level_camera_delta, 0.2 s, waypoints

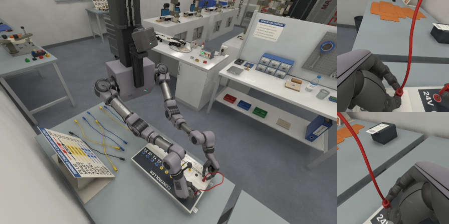R 192 845 283, 69 72 6, -12 19 -97, 1, tips 13 34 124, 21 57 126, 5 44 64, -12 43 57, -28 40 52. L 270 844 373, -44 73 -53, -85 -15 51, 1, tips 13 -35 124, 21 -57 125, 5 -45 64, -12 -43 57, -28 -40 52. Base. Camera 936, 4 68 73, 100 -6 0

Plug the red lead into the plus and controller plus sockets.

R500500500500500500499t502506498i500493498m500501500r500500500l500500500 L500500500500500500499t503493498i500506498m500500500r500500500l500500500 B500500500
